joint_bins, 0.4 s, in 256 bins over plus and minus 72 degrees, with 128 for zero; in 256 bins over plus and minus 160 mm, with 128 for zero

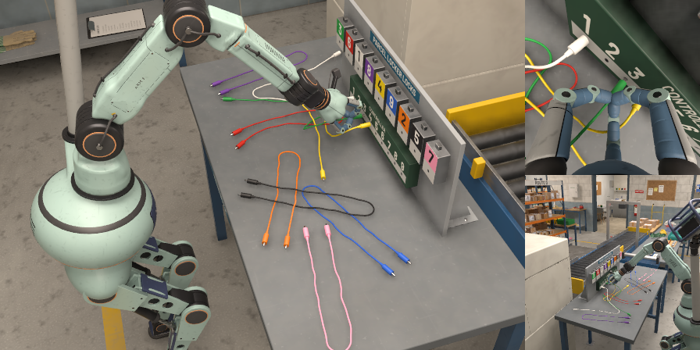R joints 6 28 101 92 16 -18, 641 -7 917, 66 19 -72, 27 -96 1, 1, tips 0 -9 133, 6 3 130, -7 6 134. Torso joints 218. Base. Camera 71 -1322 2088, 16 70 -70, 96 -28 -6

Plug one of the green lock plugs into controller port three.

128 131 122 117 128 140 0 128 130 127 126 126 126 131 127 126 128 128 128 128
